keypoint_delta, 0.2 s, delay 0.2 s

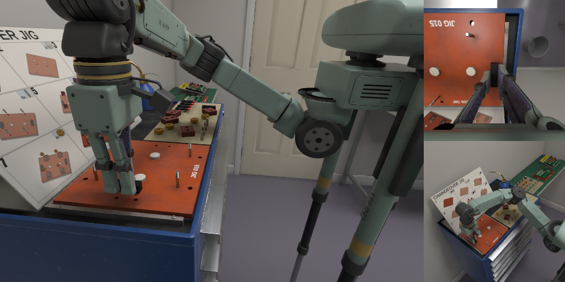R -132 203 285, 0 100 0, -11 0 -99, 13. Base. Camera 260, 1 43 90, 100 -3 0

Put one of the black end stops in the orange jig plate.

R499505501499500494501500507 B500500500
